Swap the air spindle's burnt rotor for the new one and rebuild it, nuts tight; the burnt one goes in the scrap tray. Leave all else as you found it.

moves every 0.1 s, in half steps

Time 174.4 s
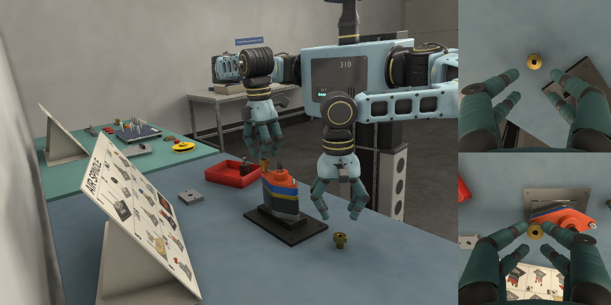C519 R518570448500600500563500422016t519484631i519516631m481516631r481484631e498521522 L553594408500600500402500519040t519528631i519472631m481472632r481528631e629536402

R500498503500354500500e501504498
R502498504500354500500
R502498504500354500500
R500498503500354500500e501504498
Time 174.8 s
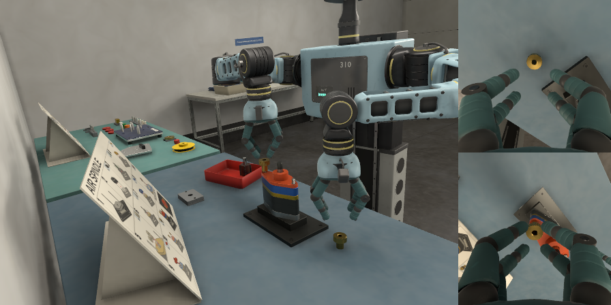C519 R518569448500600500600500496016t519484631i519516631m481516631r481484631e498522522 L553594408500600500402500519040t519528631i519472631m481472632r481528631e629536402

R500498503500354500500
R500500503499354502500
R502504504499356502500e499508502
R502510504500356500500
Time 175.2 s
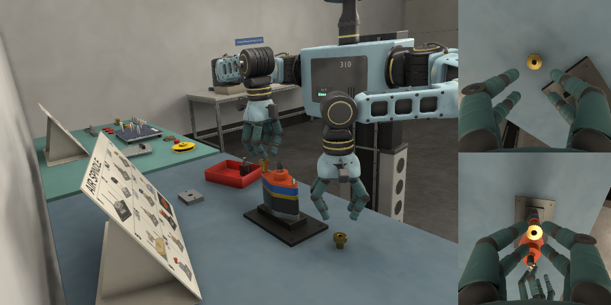C519 R518570448500600500577500564016t519484631i519516631m481516631r481484631e498523521 L553594408500600500402500519040t519528631i519472631m481472632r481528631e629536402

R499518504500354500500
R500524503500360500500e499514502
R500524503500388500500e499510502
R500522503500422500500
